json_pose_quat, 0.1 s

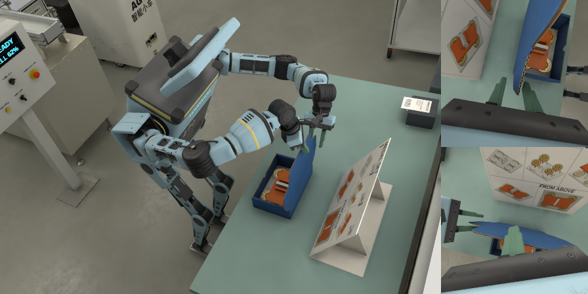R 615 -31 273, 32 15 -94, 43 -90 0, 0. L 600 114 155, 1 -44 -90, -100 -2 0, 34. Base. Camera 1001 -964 1423, -43 53 -73, 86 48 -16
{"right": {"position": [0.615, -0.031, 0.273], "rotation": [0.041, -0.960, -0.215, -0.174], "gripper": 0.000}, "left": {"position": [0.600, 0.114, 0.155], "rotation": [0.158, 0.696, -0.682, 0.161], "gripper": 0.034}, "base": [0.000, 0.000, 0.000]}

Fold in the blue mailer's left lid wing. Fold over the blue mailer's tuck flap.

{"right": {"position": [0.615, -0.031, 0.274]}, "left": {"position": [0.600, 0.113, 0.152], "rotation": [0.156, 0.695, -0.683, 0.162], "gripper": 0.000}}
